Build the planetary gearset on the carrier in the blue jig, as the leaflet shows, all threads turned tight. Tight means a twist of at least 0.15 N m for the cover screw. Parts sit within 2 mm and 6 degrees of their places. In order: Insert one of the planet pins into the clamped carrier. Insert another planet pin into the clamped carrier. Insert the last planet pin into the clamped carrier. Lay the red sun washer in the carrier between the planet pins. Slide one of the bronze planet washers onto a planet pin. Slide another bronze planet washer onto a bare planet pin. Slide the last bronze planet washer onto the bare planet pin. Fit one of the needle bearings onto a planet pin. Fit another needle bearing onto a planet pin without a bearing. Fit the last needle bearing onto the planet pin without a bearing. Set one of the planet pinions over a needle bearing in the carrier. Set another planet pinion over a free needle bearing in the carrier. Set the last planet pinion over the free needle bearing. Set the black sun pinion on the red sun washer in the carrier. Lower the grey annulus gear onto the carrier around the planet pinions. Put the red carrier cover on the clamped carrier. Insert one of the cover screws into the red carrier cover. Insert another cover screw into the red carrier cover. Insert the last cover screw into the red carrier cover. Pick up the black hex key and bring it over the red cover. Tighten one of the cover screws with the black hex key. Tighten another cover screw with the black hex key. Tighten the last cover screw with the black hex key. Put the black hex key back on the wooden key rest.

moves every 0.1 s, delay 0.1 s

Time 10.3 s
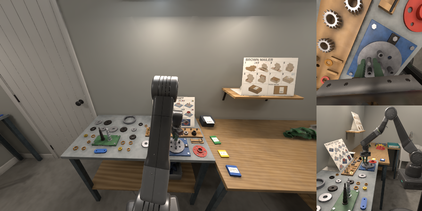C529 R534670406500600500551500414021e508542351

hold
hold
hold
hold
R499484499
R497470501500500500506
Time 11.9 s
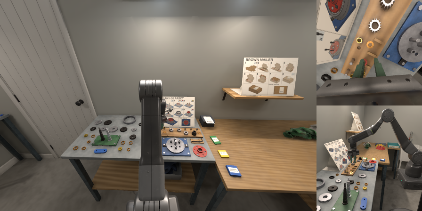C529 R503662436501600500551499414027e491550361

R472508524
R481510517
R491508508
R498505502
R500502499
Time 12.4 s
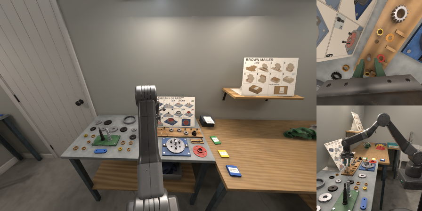C529 R494666444500600500551500414027e486556366

hold
hold
hold
R500506500
R501512500
R501513499
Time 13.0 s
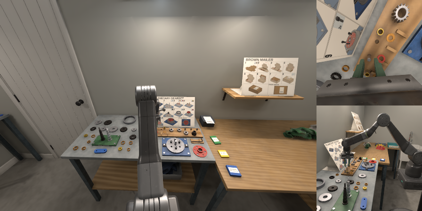C529 R494668444500600500551500414027e486557367

R500509498
R500504499
hold
hold
R500499499500500500473
hold
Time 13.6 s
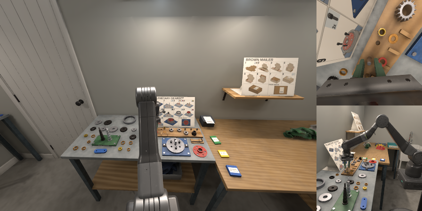C529 R494672444500600500551500414027e486559369

hold
hold
hold
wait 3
R500484499
R500467498
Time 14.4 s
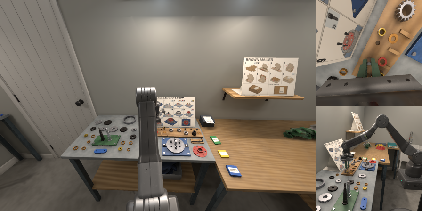C529 R494672444500600500551500414011e486559369

R503457493
R508458487
R516471474
R523486462
R527494457
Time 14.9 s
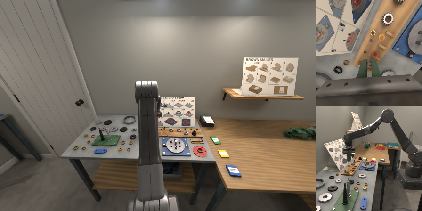C529 R498653438500600500551500414011e489548358

R527497457
R527497456
R526497456
R526497456
R527497457
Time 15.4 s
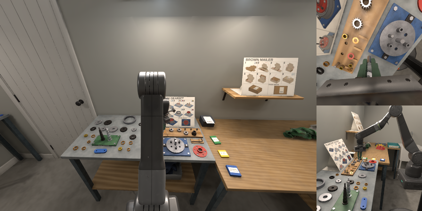C529 R512651415500600500551500414011e496536343

R526498457
R524502460
R517513471
R510524483
R504527493
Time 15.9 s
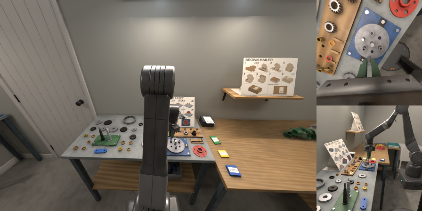C529 R525653394500600500551500414011e501530333

R501524498
R499516499
R499508499
hold
R500500499
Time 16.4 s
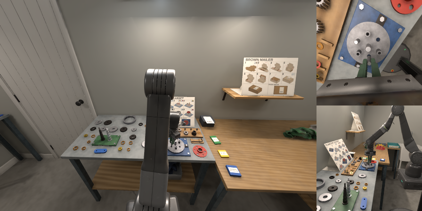C529 R526664392500600500551500414011e503534339

R500500499
hold
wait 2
R499501499
R498503499
R499504499
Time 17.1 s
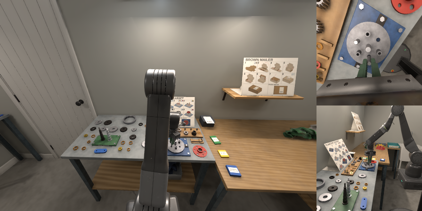C529 R526665392500600500551500414011e503534340

R499504499
R500505499
R500505499
R500505499
R499505499
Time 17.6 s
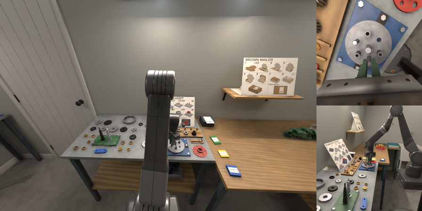C529 R526668392500600500551500414011e503535342

R499504499
hold
hold
R500500499500500500510
hold
hold
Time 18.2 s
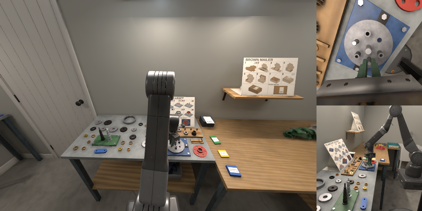C529 R526670392500600500551500414011e503536343

hold
hold
hold
hold
R499483500
R497469502501500500506
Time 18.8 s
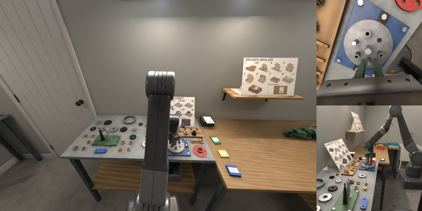C529 R526670392500600500551500414021e503536343

R488468512
R478477524
R470490533
R467500536
R466504537
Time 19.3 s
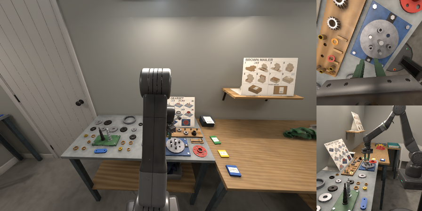C529 R516658404500600500551500414027e496535342

R466504537500500501500
R467504537
R467504537
R466503536
R466503536
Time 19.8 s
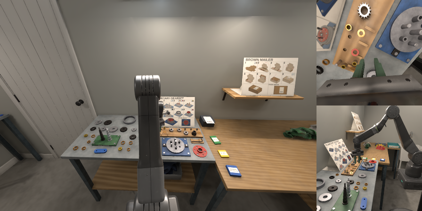C529 R497660425500600500551500414027e487544354

R467504537
R469505535
R475508528
R483511519
R491509509
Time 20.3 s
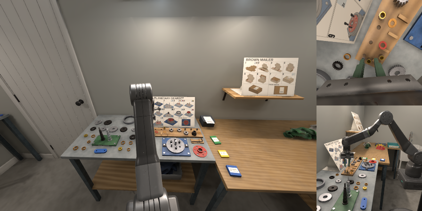C529 R482663442500600500551500414027e481554364

R498505502
R500502500
R501501499
hold
hold
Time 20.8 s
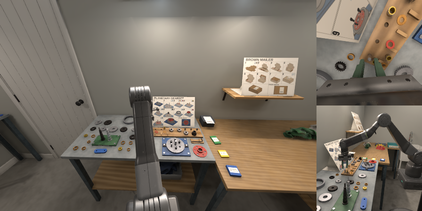C529 R480666444500600500551500414027e479557366

hold
R500506499
R501512499
R501513499
R501509499
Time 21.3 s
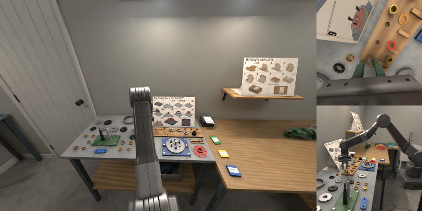C529 R480670444500600500551500414027e479559368

R500504499
R500501499
R500500499500500499473
hold
R500499499500500500500
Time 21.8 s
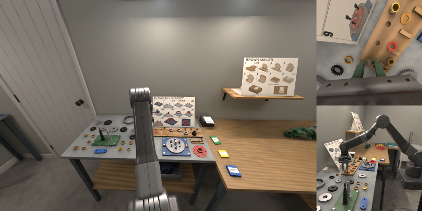C529 R480672444501600500551500414027e479560368

hold
hold
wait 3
R500481499
R501462498
R507453493
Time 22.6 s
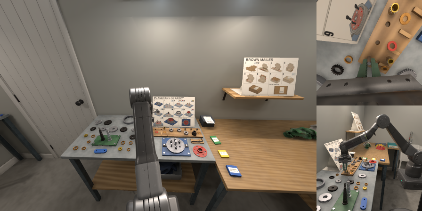C529 R480669444500600500551500414011e479558367

R515456487
R528470477
R538486467
R543495463
R543497463
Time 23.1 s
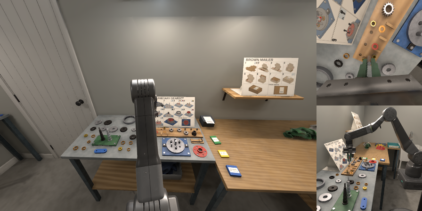C529 R491651435500600500551500414011e486545355

R542498463
R542498463
R542498463
R542497463
R542497464
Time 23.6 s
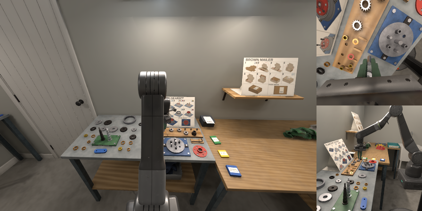C529 R515650415500600500551500414011e497536343

R542497464
R542499464
R539503465
R529514474
R517526484
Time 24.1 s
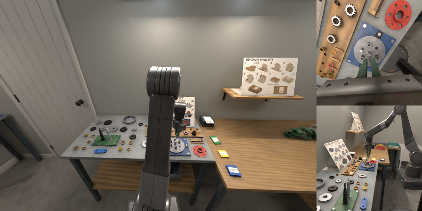C529 R539651395500600500551501414011e508531333

R507531493
R502528498
R500517500
R499508499
hold
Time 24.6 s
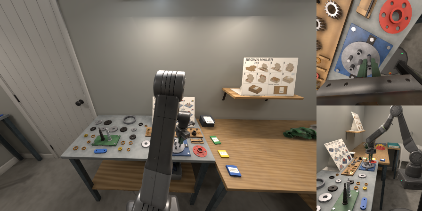C529 R543664392500600500551500414011e511535340

R499500499
hold
hold
R499500499
R499502499
R499503499
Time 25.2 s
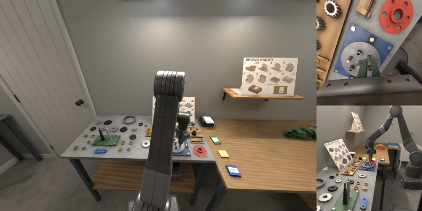C529 R542665392500600500551500414011e511535341

R499504498
R499505498
R499505499
R500505499
R500505499
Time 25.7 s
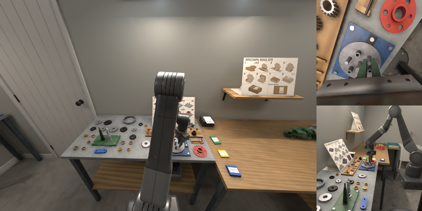C529 R542668392500600500551500414011e511537343

R500505499
R499503499
R499501499
hold
hold
R500500499500500501510
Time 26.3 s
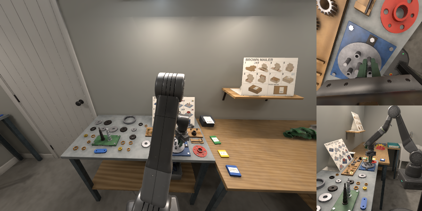C529 R542670392500600500551500414011e512538344

hold
R500500499500500500500
hold
R499499499
hold
hold
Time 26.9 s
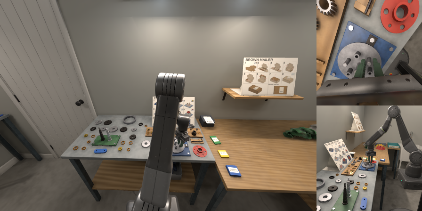C529 R542670392500600500551500414021e512538344

hold
hold
R499483500
R497469502500501501519
R485470511500503503500
R473480523499506506500
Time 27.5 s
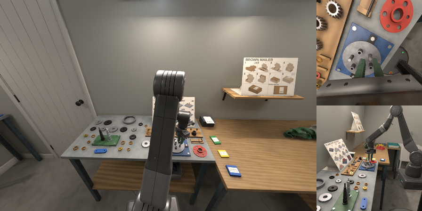C529 R541662393498600500550501413021e511535340

R464491532498508508500
R461500534498509510500
R461504535498509510500
R461504535498509510500
R461503534498510510500
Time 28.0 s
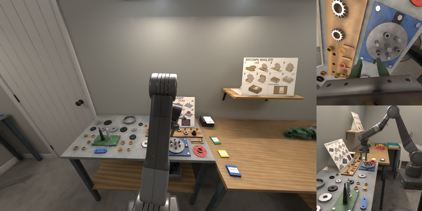C529 R521659411483598497535504407040e506538347

R461503534497510510500
R461503534497509510500
R462504533497508509500
R468506527497507508500
R477508520498505506500
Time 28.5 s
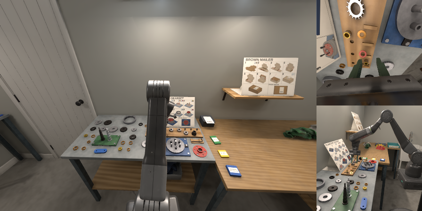C529 R500662429465594496519502402040e501548359

R489507510500503503500
R497504502
R500502499
hold
hold
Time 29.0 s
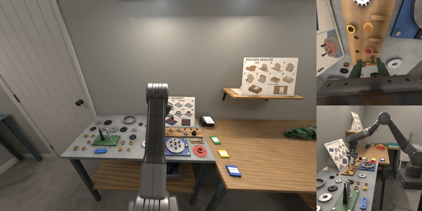C529 R496665434462592496515502401040e500553364

hold
R500502498502495500500
R500506498503490499500
R500515499503491498500
R500522500502494499500
R500522499501497500500
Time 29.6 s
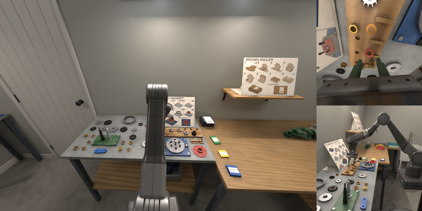C529 R496668434463593496525505403040e499555366

R500517499501499500500
R499509498
hold
R500499499
hold
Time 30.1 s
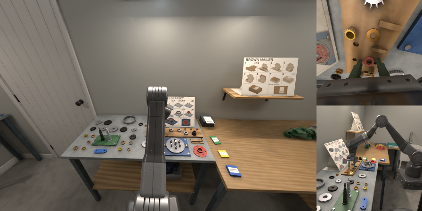C529 R496676433463593496528506404040e499559369

R500499499500500500480
hold
hold
hold
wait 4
R500482499
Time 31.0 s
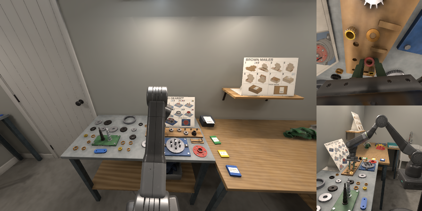C529 R496676433463593495528506404029e499559369

R501465498500501499500
R509462490499505497500
R518470481497510495500
R524482476496514493500
R526493474495516492500
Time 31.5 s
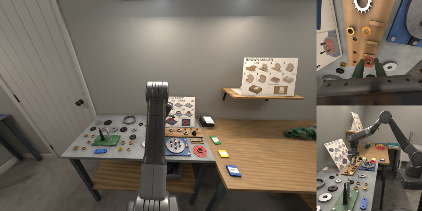C529 R500662429467594497520503402029e500549360

R526498474496516492500
R527498473497516491500
R527497472497516491500
R527497472497516492500
R527498473498517492500
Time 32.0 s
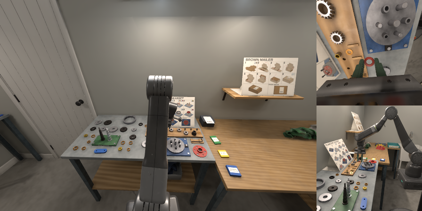C529 R515660415481598498489496401029e503541350

R527498473499517492500
R526497473499517492500
R526498474499516492500
R521503478500513493500
R516508483500510495500
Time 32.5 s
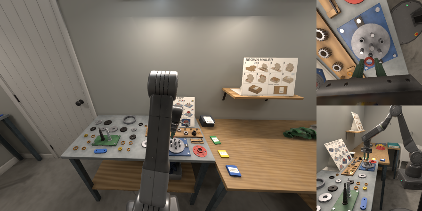C529 R530659401495600499458497409029e505535341

R509508490500506497500
R502506497
R499503499
hold
hold
